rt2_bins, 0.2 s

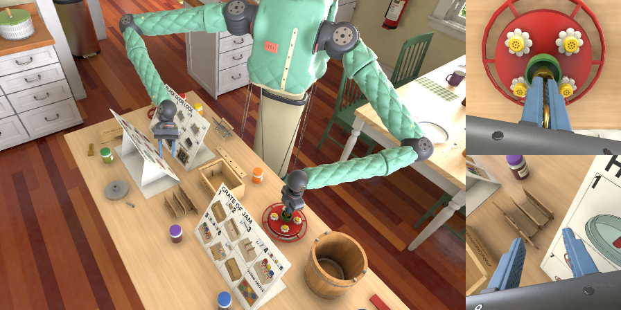R 652 -328 999, 61 29 -74, 42 -91 0, 46. L 623 269 897, 1 0 -100, 69 72 0, 4. Base. Camera 1440 302 2053, -64 -25 -73, -41 91 5

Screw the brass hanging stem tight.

0 128 128 128 128 128 128 149 129 128 129 128 128 111 255 128 128 128
